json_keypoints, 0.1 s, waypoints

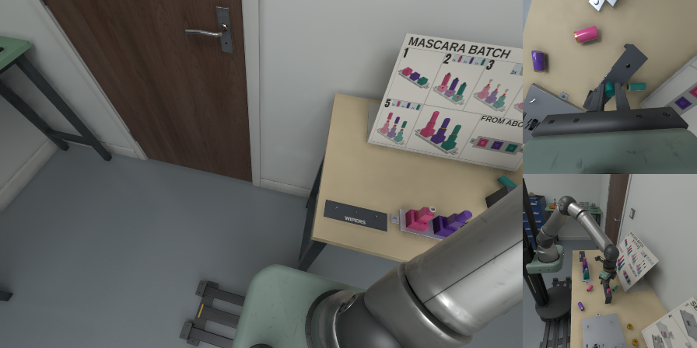R 440 -418 940, 0 0 -100, 72 69 0, 17. Base. Camera -1 169 1458, 51 14 -85, 27 -96 0
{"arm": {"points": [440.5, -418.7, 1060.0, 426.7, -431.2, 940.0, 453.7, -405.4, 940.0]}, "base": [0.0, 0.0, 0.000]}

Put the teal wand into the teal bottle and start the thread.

{"arm": {"points": [439.5, -417.2, 1122.7, 435.6, -432.0, 1002.7, 442.4, -402.2, 1002.7]}, "base": [0.1, 0.6, 0.000]}
